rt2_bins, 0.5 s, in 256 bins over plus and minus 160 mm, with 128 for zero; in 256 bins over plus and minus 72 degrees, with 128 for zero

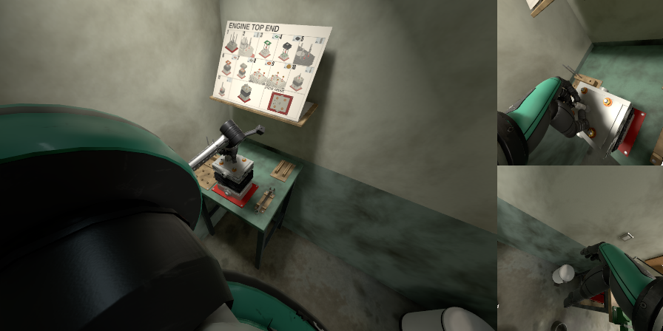R 378 -440 533, 0 0 -100, 100 0 0, 96, tips 15 -12 123, 21 106 124, 4 106 125, -13 107 122, -28 104 102. L 387 461 207, 1 0 -100, -40 -92 -1, 9, tips 18 -30 106, 18 -64 108, 6 -44 74, -10 -40 66, -21 -39 60. Base. Head 43 45. Camera 60 55 680, 52 48 -71, 68 -73 0

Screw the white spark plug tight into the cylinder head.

0 128 128 128 128 128 128 0 128 128 128 128 128 128 128 128 128 128 128 128 128 128 128 129 127 128 128 128 144 255 128 125 129 129 136 129 128 128 128 128 128 128 128 128 128 128 128 128 128 128
